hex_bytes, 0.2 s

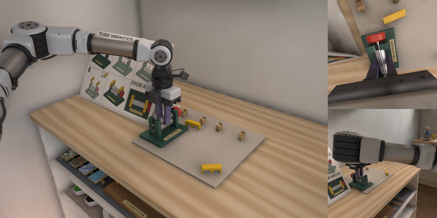R -16 455 773, -1 100 0, 74 1 -67, 21. Base. Camera 520, -2 47 88, 100 3 0

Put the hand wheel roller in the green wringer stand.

7FE7FF808800800800AA3800800800
